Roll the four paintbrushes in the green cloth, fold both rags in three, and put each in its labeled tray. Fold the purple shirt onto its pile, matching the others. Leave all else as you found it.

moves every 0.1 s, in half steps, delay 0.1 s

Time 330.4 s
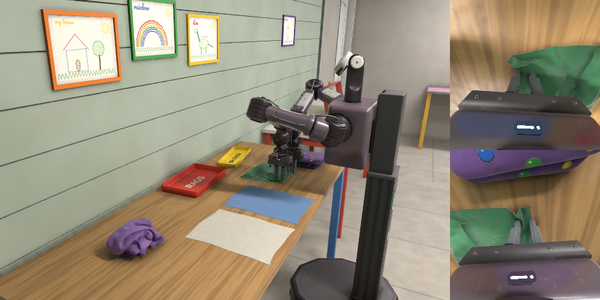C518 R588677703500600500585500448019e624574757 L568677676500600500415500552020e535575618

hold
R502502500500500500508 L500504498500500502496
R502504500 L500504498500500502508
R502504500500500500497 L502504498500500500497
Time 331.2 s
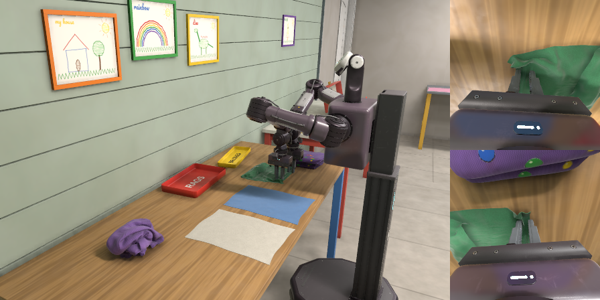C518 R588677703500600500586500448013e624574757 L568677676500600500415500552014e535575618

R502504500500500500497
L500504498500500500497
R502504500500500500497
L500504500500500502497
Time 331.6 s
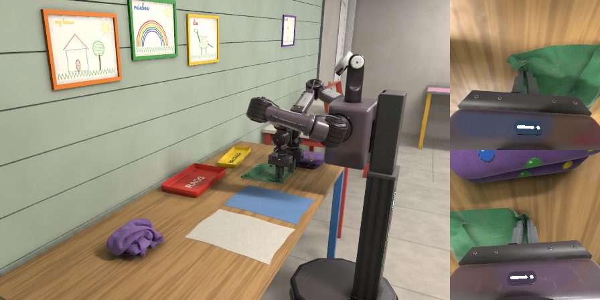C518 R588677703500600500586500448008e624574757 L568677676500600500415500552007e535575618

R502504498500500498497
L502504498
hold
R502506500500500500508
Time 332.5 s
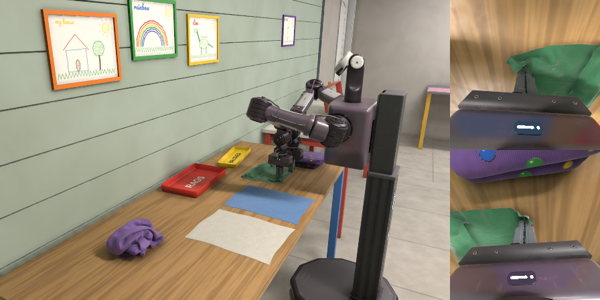C518 R587677703500600500586500448002e624574757 L568677676500600500415500552002e536575618

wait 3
R502490498498500500490 L502490498500498496500
R502476498 L502476498500498494500
R498462500496500498500 L498464498500500496500
R496456500494500498500 L496458498502500496500
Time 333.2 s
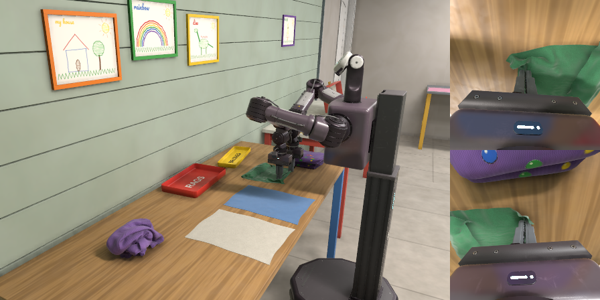C518 R587674703500600499586499448002e626573758 L568674676502600500414502551002e535575617

R490450504494500498500 L490454502502500494500
R484448507494500496500 L484452507500500492500
R478448509494500496500 L478450509500500492500
R474450513494500496500e508476494 L474452511500500492500
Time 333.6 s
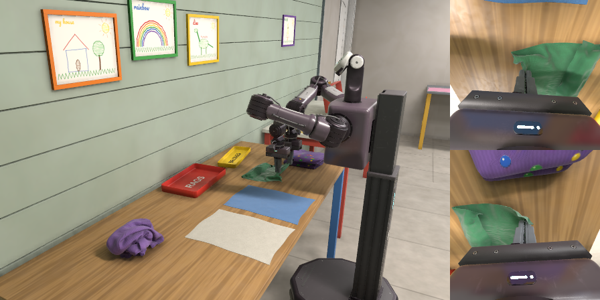C518 R585664704502600494585495448002e630569759 L566665677506600500414505551002e535571611

R469450515494500496500 L470454513500498492500
R465454517494500496500e499472486 L467458515500498492500e512470496
R461460519494500496500e495468480 L463462519500500492500e518460503
R457464522494500496500e489474480 L459466522500500494500e514472509
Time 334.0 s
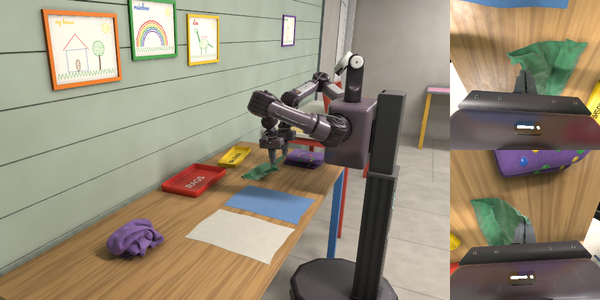C518 R578653708505599489585490449002e632564758 L559655680513599501415511551002e537566608

R455470524494500496500e479484481 L457472522500500494500e509488518
R451476526496500496500 L455478522498500494500e507492526
R449482526498500496500 L453484524498500496500
R451488528498500494500 L453490524496500496500e516490541
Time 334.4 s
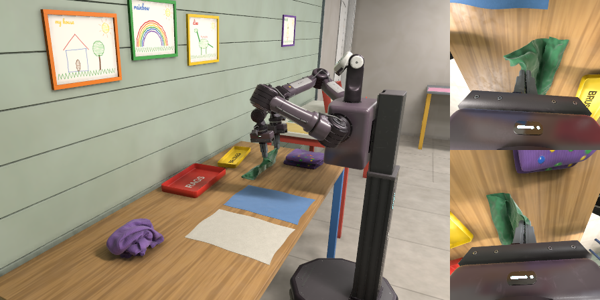C518 R567646713508598485585485449002e629559753 L549648685518598500415516551002e539561612

R455494526498500494500 L457496524496500496500e520486545
R457498524498502496500e459496463 L459498522498500496500e518492545
R461502521498500498500e463492461 L465500519498500496500
R467504517498500498500e465498465 L471504515
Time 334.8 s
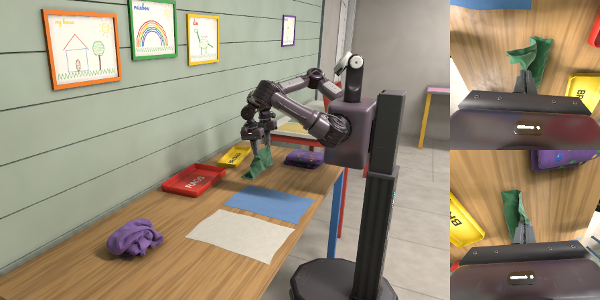C518 R556645719513598483584480449002e620558746 L539647690522598497416520550002e543559620

R482502509 L484504509
R496500502 L496502502500500500500
L502498498
hold
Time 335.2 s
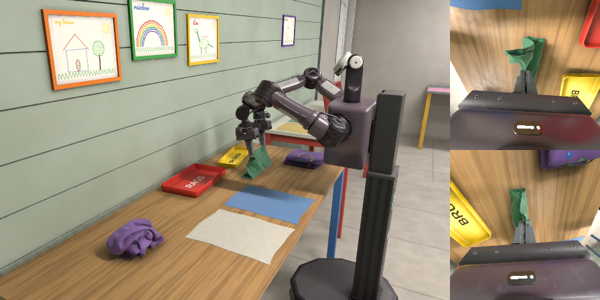C518 R551646721514597482584479449002e617557742 L534648693523597497416522550002e544560625

hold
hold
hold
R504502500
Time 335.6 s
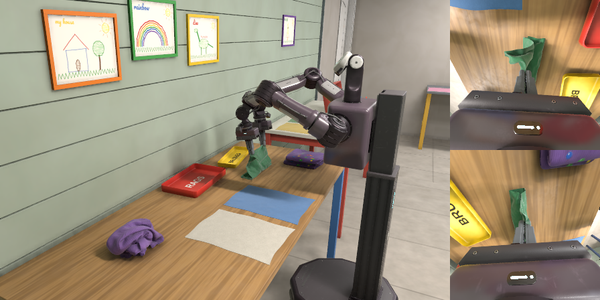C518 R551645721513597482584479449002e617557742 L534648692523597497416522550002e544560624

hold
hold
hold
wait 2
R482502509 L486502509
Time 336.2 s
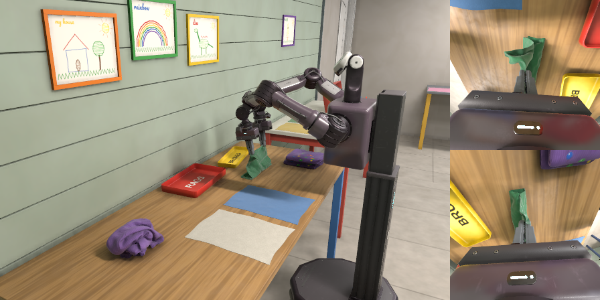C518 R552646722513597482584479449002e617558742 L534648692523597497416522550002e544560624

R463506521 L471508519500500502500
R455520528502500502500 L461520523
R455532526 L459530524502500504500
R461540523502500504500 L463536523
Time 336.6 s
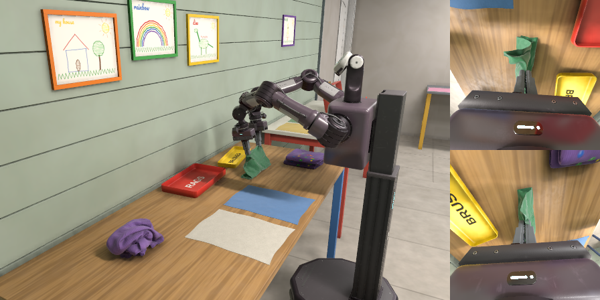C518 R545648725513597482584479449002e611560738 L529650696523597497416521550002e545562630

R465544521504500506500 L467540519502500506500
R471548519504500508500 L475544517504500508500
R477550515504500508500 L478546513506500508500
R484548511504500508500e486542505 L484546509506500508500
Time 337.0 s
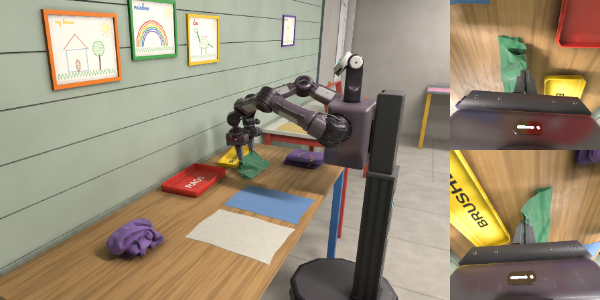C518 R536658731510598484584483449002e605568735 L521659701519598498415517551002e545569637

R488546506506500508500e490542508 L488544506504500508500
R494542504504500508500e494532508 L494538504504500508500
R498536504502500506500 L498530502e492530502
R502518500 L500518498
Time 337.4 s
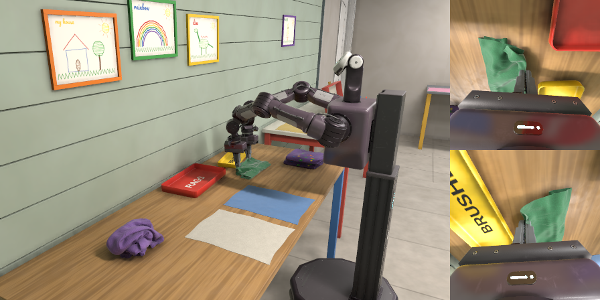C518 R533669733505599487585490449002e603575737 L517669703513599502415510551002e543574637

R502504498
hold
hold
hold
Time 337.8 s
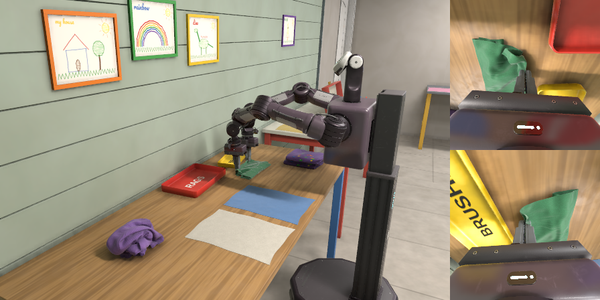C518 R532671733503599488585491449002e603576738 L517672703513599502415510551002e543577637

hold
L504498498
R504498498 L504498496
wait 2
R504498500
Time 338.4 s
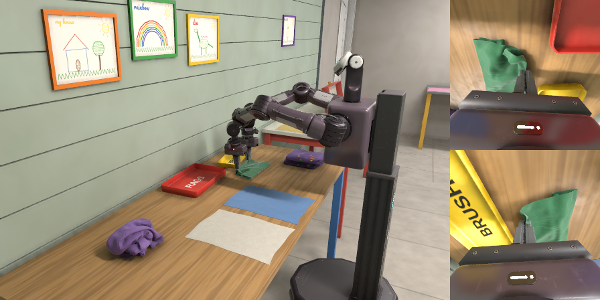C518 R533671733503599488585491449002e604576738 L517671703513599502415510551002e542576636

hold
R504502500500500498500 L504502498
R504506498498500494500 L504506498498500496500
R506510498496500492500 L504508496496500492500
R506510498496500492500e477534475 L504508496494500490500
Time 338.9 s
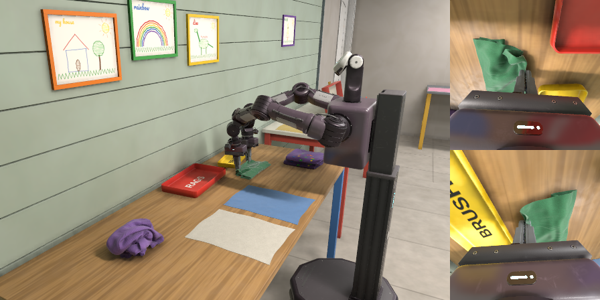C518 R533672733505599487585489449002e602577736 L518672703514599502415511551002e543577637

R506510498496500490500 L506508496494500490500
R508510496494500490500 L506508498496500492500
R506506496496500494500 L504506498496500494500
L504502496498500498500
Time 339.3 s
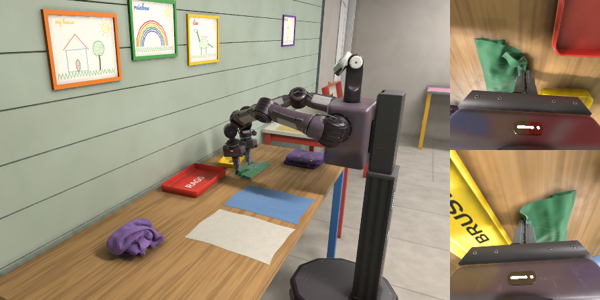C518 R533674733512598483584480449002e598583732 L518674703521598498416519551002e545581642

hold
hold
hold
R504498498500500500520 L504498498500500500520
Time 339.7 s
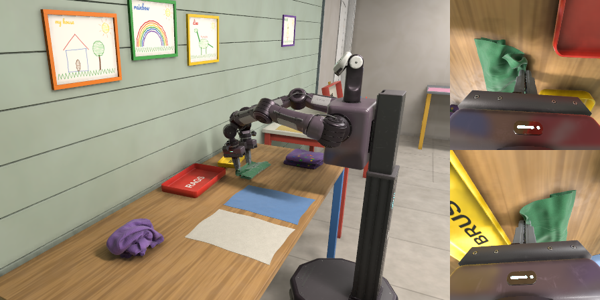C518 R533675732513598482584480449002e598583731 L518675703522598497416520551002e546581644

R506496498 L504496498
hold
hold
R504498500
hold
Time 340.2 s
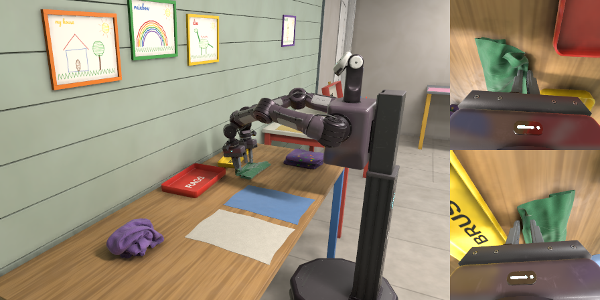C518 R534674732513598482584480450022e598583731 L518674703522598497416520551016e546581644

hold
hold
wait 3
R506498498
hold
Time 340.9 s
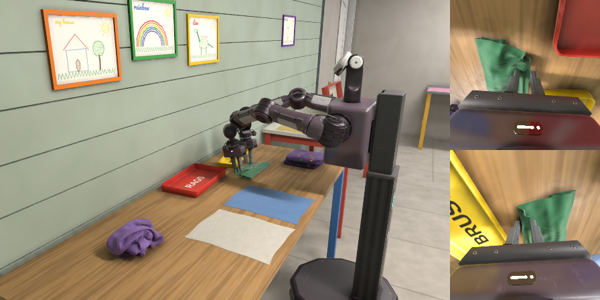C518 R533674733513598482584479450022e598583731 L518674703522598497416520551022e546581644

hold
hold
R502486498500500502540 L500484498502500502500
R500472498502500504540 L500468498502500504500
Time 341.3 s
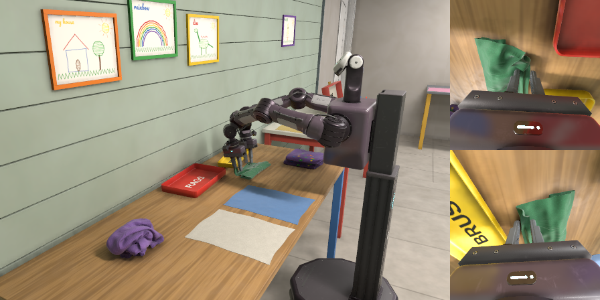C518 R534674732513598482584480450022e598583731 L518674703522598497416520551022e546581644

R502460496504500506540 L498454490504500508500
R508456488506500508540 L499450480506500510500
R513460480508500508538 L499456466508500508500
R519470467508500508500 L500468454508500506500
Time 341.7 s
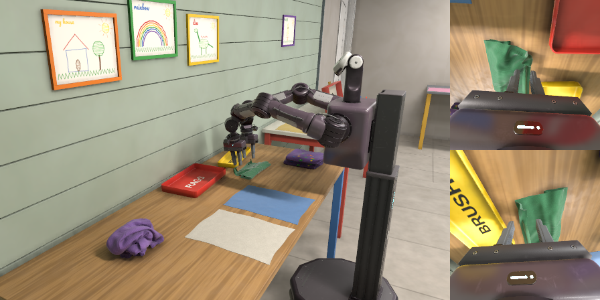C518 R534665731508599486585486449053e602577735 L517664700516599501415513551022e543574637

R523482461508500506500 L500478446506500506500
R525490459510500504500 L502484444506500506500
R526492457510500504500 L502486444506500504500
R526492457508500504500 L502486444506500504500
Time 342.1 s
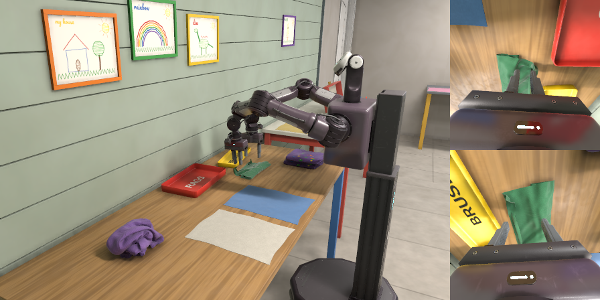C518 R538662723504600493585493448069e607571740 L517660689511599506415506552022e538569619

R525494461506500504500 L502486446506498504500e494488436
R523496465506500504500 L504488454506498504500
R519496473506500504500 L503492464504500504500
R513496482 L501494472
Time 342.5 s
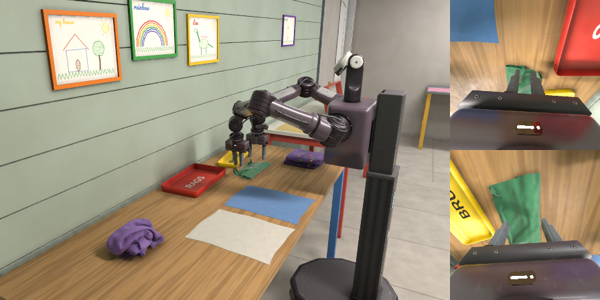C518 R543661714501600499585499448069e609569742 L517658678508599511414501551022e536566603

R508498492502500500500 L501496484500500502500
R506500498
L502498502500500500500
hold
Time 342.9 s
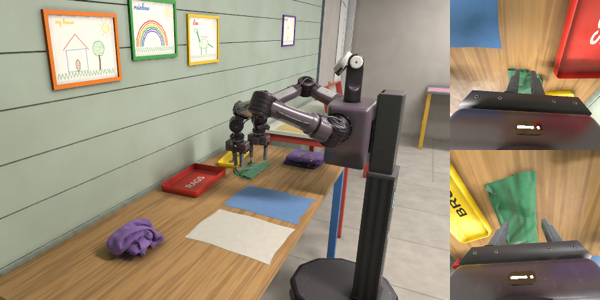C518 R544661713500600500585500448069e609569742 L517657675507599512414500551022e536566598

hold
R502498500
L504498500
hold
L502498502
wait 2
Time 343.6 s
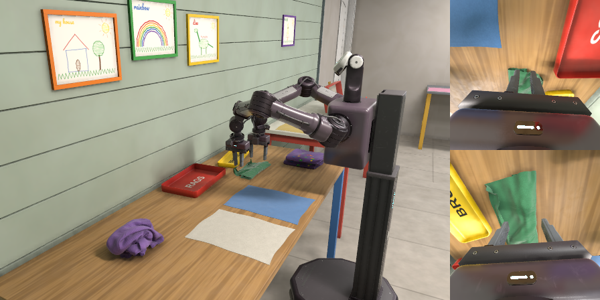C518 R544661713500600500585500448069e609569742 L517657675507599512414500551022e536566599

hold
R506502506498500502500 L512502510500500500540
R512504512494500504500 L523506523500500500540
R517506517492500504500 L533510535500500500540
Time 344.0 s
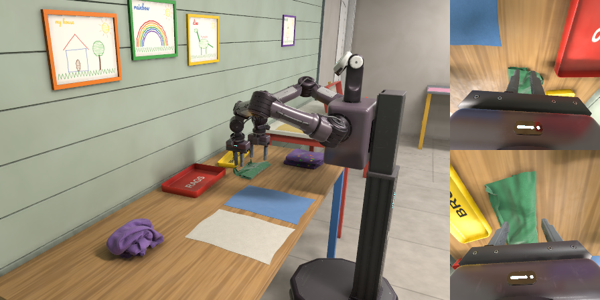C518 R545661713499600499585500448069e610569743 L518658677507599512414500551022e536566599

R517508521490498506500 L538512541502500500540
R517510521490498506500 L540514543502500500538
R517508521490500506500 L539514541e502506542
R517510519490500506500 L540512543e504506544
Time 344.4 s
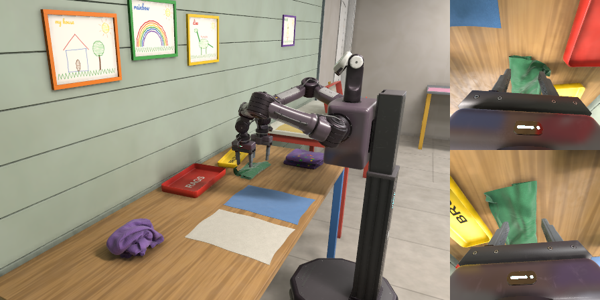C518 R548663718495600492586500449069e616571750 L526661686508599513414500551062e536568606

R517512517492500506500e527510523 L538514541e504510542
R513520514494500502500e514510513 L538516541502500500500e504514542
R508524508 L535518539e503514540
R504526502 L525528525
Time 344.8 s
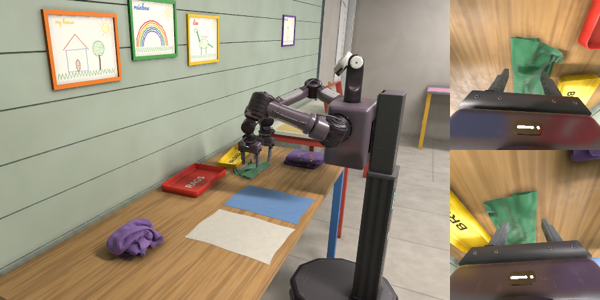C518 R551667722492599487586500449069e622573756 L534664695507599513414500551068e536569614

R502524500500500502500 L512536512
R502518498 L504534504
R502514498 L502526500
hold
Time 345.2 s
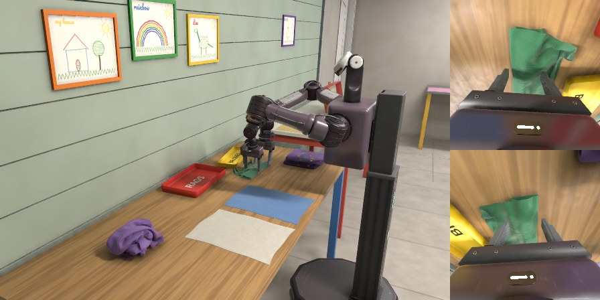C518 R551672722492599486586500449069e622576757 L536672698508599513414500551068e536574619

L502502496
hold
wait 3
R500498500
L500498498
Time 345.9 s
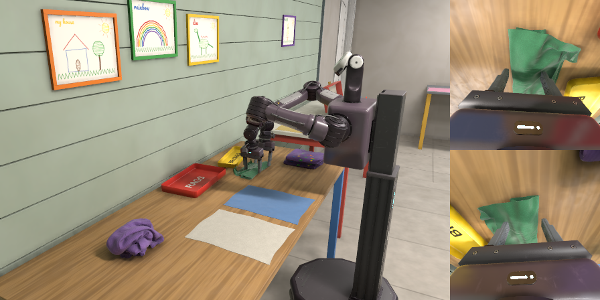C518 R551673722492599486586500449069e622576756 L536673698508599513414500551068e536575619

R500500498
hold
L500500498
R502498500
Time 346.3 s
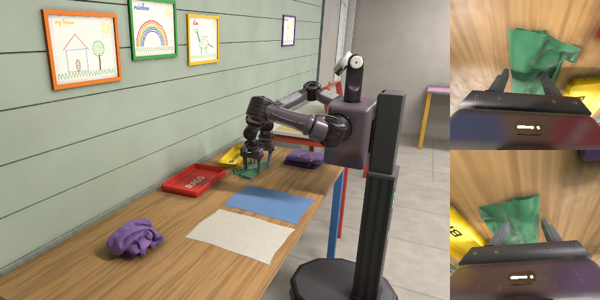C518 R550673722492599486586500449069e622576756 L536673698508599513414500551068e536575619

R502500500 L502502498
R502506498 L502508500500502498500
R502512498 L502512500
R502514498500502498500 L502514498
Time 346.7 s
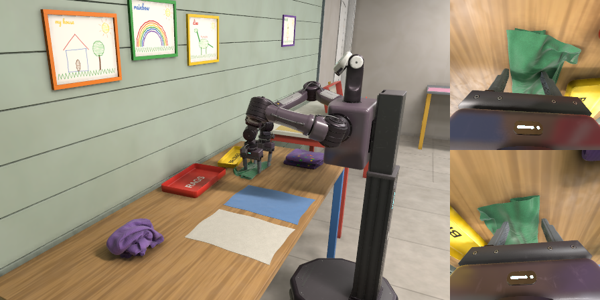C518 R550674722492599486586500449069e622577756 L536674698509599513415500552068e536575619

R504510500 L502512498
hold
R502498498
hold
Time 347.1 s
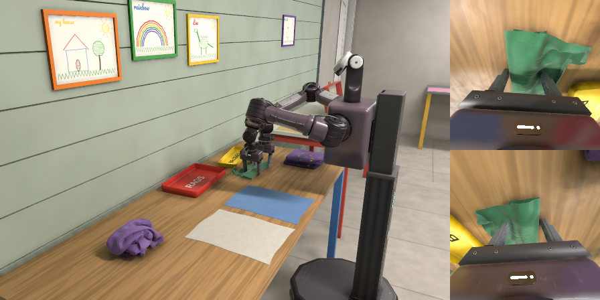C518 R551676722492599486585499448069e621578756 L536676698509599513415500552068e536577620

hold
hold
hold
R502498500500500502497 L502498500500500500497
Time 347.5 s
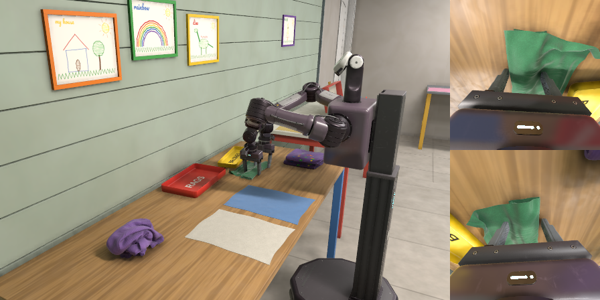C518 R551676722492599486585499448069e621578756 L536676698509599513415500552068e536577620

R500498500 L500498500500500500496
L500498500500500500509
R500500498500500500496
hold
